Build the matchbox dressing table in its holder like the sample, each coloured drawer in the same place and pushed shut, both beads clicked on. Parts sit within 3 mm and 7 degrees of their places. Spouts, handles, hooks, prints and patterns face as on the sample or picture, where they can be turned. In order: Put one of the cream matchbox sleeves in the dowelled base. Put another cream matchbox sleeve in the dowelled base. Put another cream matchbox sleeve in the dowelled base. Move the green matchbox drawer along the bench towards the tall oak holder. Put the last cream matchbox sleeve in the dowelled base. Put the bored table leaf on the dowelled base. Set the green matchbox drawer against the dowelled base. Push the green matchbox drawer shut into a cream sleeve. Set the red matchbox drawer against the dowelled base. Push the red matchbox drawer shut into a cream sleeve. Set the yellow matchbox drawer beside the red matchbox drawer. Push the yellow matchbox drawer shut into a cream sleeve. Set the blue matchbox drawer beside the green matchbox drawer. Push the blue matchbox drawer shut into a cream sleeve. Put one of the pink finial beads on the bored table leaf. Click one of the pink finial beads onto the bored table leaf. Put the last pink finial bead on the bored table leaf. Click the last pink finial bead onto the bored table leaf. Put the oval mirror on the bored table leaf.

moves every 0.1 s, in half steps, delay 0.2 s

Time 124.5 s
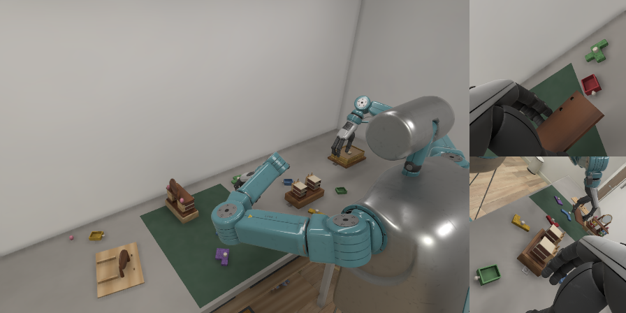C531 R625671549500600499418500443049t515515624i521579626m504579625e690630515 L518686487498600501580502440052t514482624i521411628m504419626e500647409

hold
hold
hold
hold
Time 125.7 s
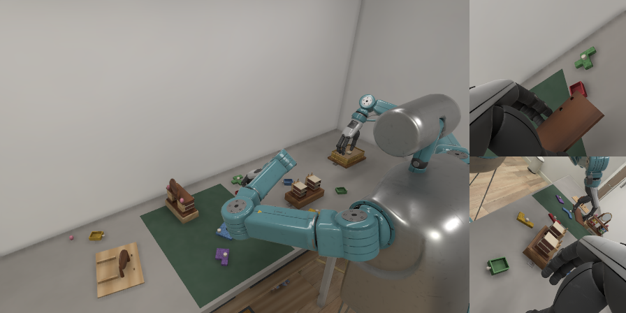C531 R629671552500600499418500443049t515515624i521579626m504579625e695630518 L523685490498600501580502439052t514482624i521411628m504419626e505647413

L597470544500518500500e543484567
L604482546502518501500e554486570
L608490549502518501500e560490567
L608496549500518500500t500489498m501512497e567494564
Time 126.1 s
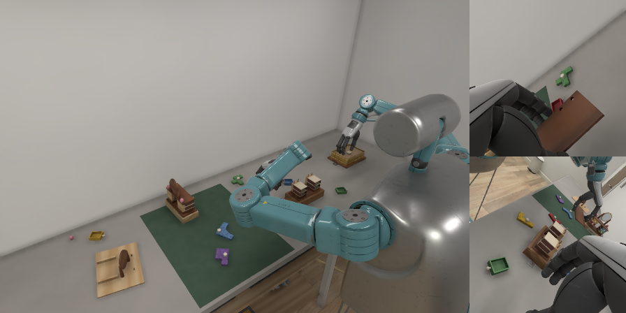C531 R629671552500600499418500443049t515515624i521579626m504579625e695630518 L540678498498600501572502430052t514482624i521411628m504419626e512644424

L608498549500518500500e571494559
L606500548501520498500e571494552
L595502542503520500500e562488544
L581506535502518501500e551476536
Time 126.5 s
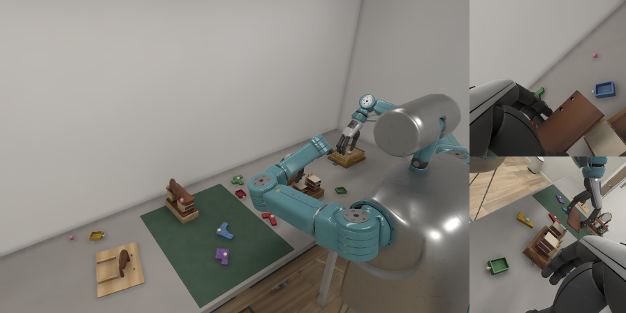C531 R629671552500600499418500443049t515515624i521579626m504579625e695630518 L565677509498600502561503421052t514482624i521411628m504419626e529642440

L553514525500512500500e533472523
L530522514501506498500e515478510
L511518505
hold
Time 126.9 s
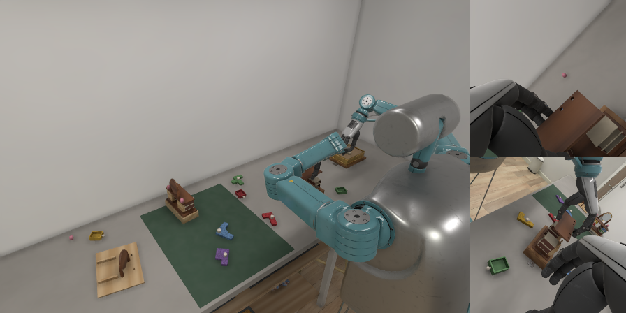C531 R629671552500600499418500443049t515515624i521579626m504579625e695630518 L579678515498600502552503415052t515482624i521411628m504419626e537638445

hold
L498500499500502500500
hold
L498500499500500500500
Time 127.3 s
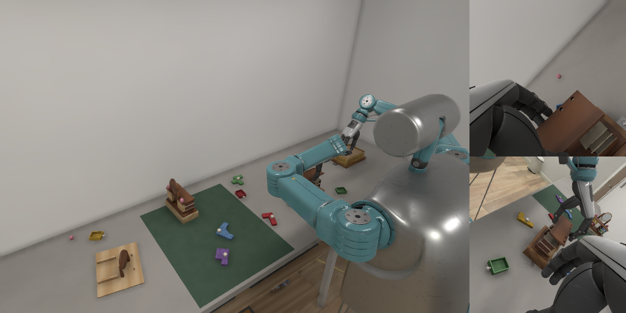C531 R629671552500600499418500443049t515515624i521579626m504579625e695630518 L580681516498600503551503414052t515482624i521411628m504419626e537637446

L498504499
L496510499500496497500
L494514498
L496512499500498497500
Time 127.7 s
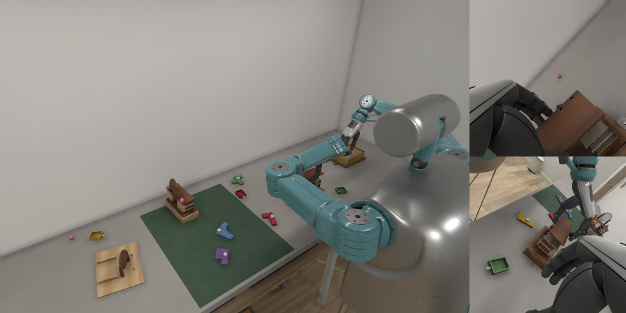C531 R629671552500600499418500443049t515515624i521579626m504579625e695630518 L580681516498600503551503414052t515482624i521411628m504419626e537637445

L498510499
L500508500
L500508500
L500508500
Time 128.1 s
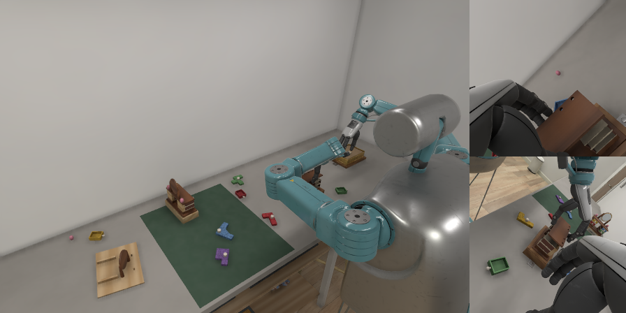C531 R629671552500600499418500443049t515515624i521579626m504579625e695630518 L579683516500600503553502415052t515482624i521411628m504419626e536639445

L500506500
hold
hold
hold
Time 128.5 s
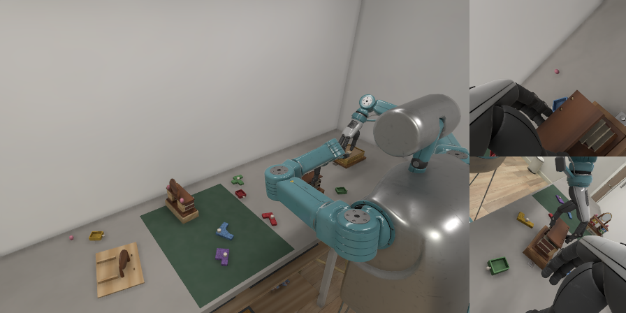C531 R629671552500600499418500443049t515515624i521579626m504579625e695630518 L579685516500600502553502415052t515482624i521411628m504419626e536640445

L502510501
L502520501
L502516501
L500506500
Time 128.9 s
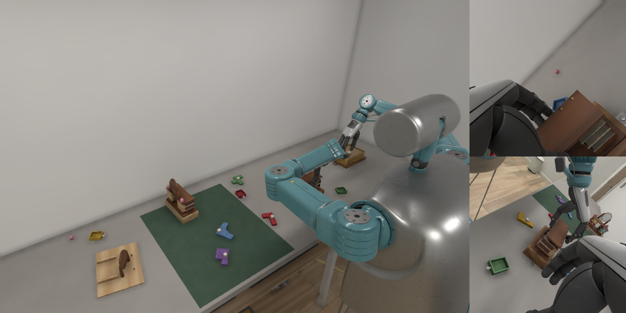C531 R629671552500600499418500443049t515515624i521579626m504579625e695630518 L579686516500600503553502415052t515482624i521411628m504419626e537641445

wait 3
Lt500494499m500506499
Lt500501500m500501500
Li500499500m500499500
Lt500501500i500498500m500498500
Lt500501500
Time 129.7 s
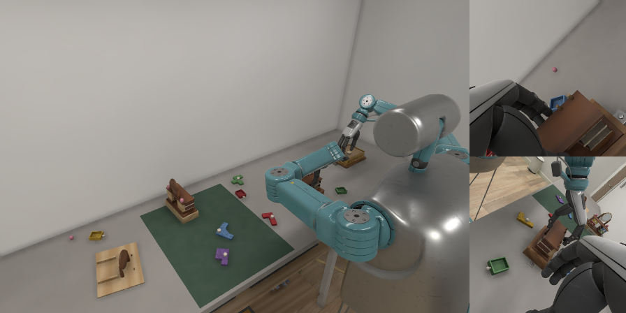C531 R629671552500600499418500443049t515515624i521579626m504579625e695630518 L579688516500600503553502415053t515483624i521411628m504419626e537642445

Li500501500m500499500
Li500503500
Li500504500
Lt500503500i500501499m500497500
Lt500507500i500497499
Lt500507500i500496498
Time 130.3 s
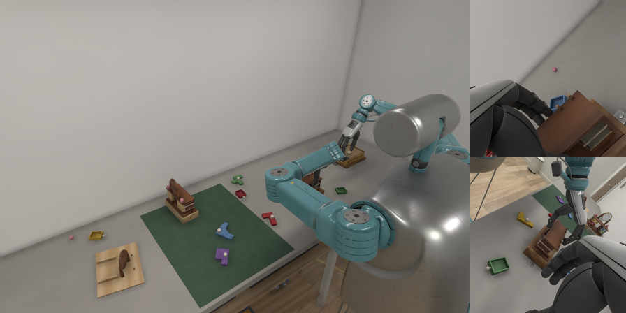C531 R629671552500600499418500443049t515515624i521579626m504579625e695630518 L579688516500600503553502415055t515485624i521413628m504417626e537642445

hold
Rt500497501i500504501m500495498 Li500500499
Rt500489501i498513501m501479487 Li500502500
Rt500480500i496520500m501467468 Li500503500
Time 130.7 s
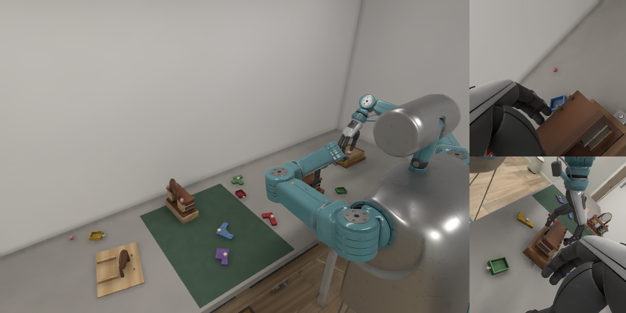C531 R629671552500600499418500443049t515515624i521579626m504579625e695630518 L579688516500600503553502415065t515491624i521409626m504414626e537642445

Rt500477498i495520498m502471459 Li500504500
Rt500482498i496515497m501484466
Rm501496479
hold
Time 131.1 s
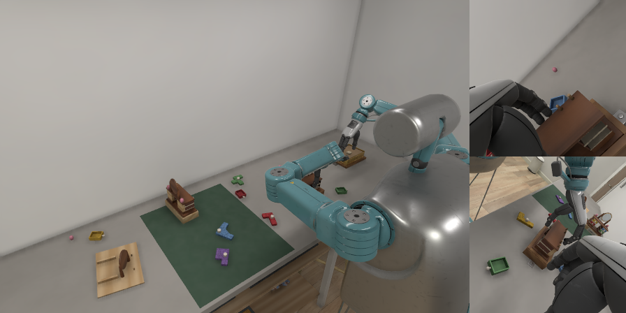C531 R629671552500600499418500443067t515492624i516602625m506544585e695630518 L579688516500600503553502415063t515492624i521413626m504414626e537642445

Rm500500495
R500502497t500506501i500497501 L500496500
R497510490502494501500t500512501i500492501 L498480499
R493522478505486503500t500515501i500488501 L492464494
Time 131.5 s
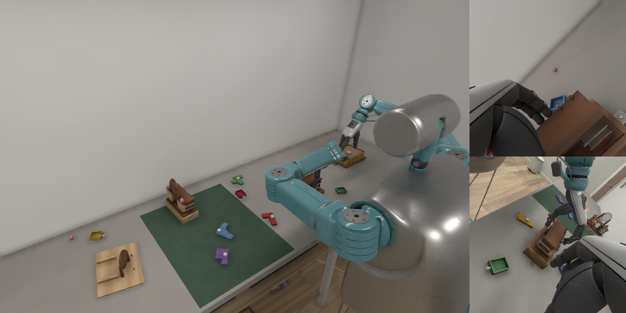C531 R629671552500600499418500443071t515488623i515605624m506544575e695630518 L579688516500600503553502415063t515492624i521414626m504414626e537642445

R490534466508476506500t500513500i500489500 L469460478e464476485
R487542459509470509500t500512500 L444464461e440478467
R487540459509468509500t500506500i500492499 L428470449e427486454
R489538463509466509500t500508500i500489500 L424476449e426490448
